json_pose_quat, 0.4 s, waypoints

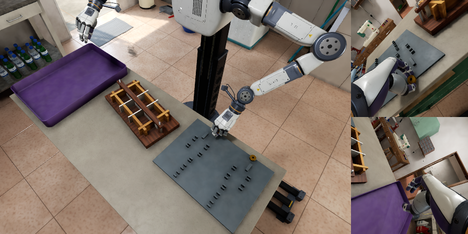R 485 -365 286, 45 -15 -88, 79 53 31, 37, tips 15 21 124, 24 72 125, 6 73 125, -10 40 66, -21 39 60. L 348 367 27, 0 -1 -100, -99 17 0, 23, tips 15 -28 125, 24 -66 126, 6 -66 125, -10 -40 66, -21 -39 59. Base. Camera 907 588 905, -44 -40 -80, -66 75 -1
{"right": {"position": [0.485, -0.365, 0.286], "rotation": [0.238, 0.483, 0.841, 0.048], "gripper": 0.037, "thumb": [0.015, 0.021, 0.124], "index": [0.024, 0.072, 0.125], "middle": [0.006, 0.073, 0.125], "ring": [-0.010, 0.040, 0.066], "little": [-0.021, 0.039, 0.060]}, "left": {"position": [0.348, 0.367, 0.027], "rotation": [0.001, 0.644, -0.765, 0.002], "gripper": 0.023, "thumb": [0.015, -0.028, 0.125], "index": [0.024, -0.066, 0.126], "middle": [0.006, -0.066, 0.125], "ring": [-0.010, -0.040, 0.066], "little": [-0.021, -0.039, 0.059]}, "base": [0.000, 0.000, 0.000]}

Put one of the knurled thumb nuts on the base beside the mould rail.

{"right": {"thumb": [0.014, 0.021, 0.124], "index": [0.024, 0.073, 0.125], "middle": [0.006, 0.072, 0.125], "little": [-0.021, 0.039, 0.059]}, "left": {"rotation": [0.001, 0.643, -0.765, 0.002], "gripper": 0.006, "thumb": [0.016, -0.039, 0.122], "index": [0.023, -0.060, 0.125], "middle": [0.006, -0.063, 0.125], "ring": [-0.010, -0.040, 0.063], "little": [-0.021, -0.039, 0.058]}}
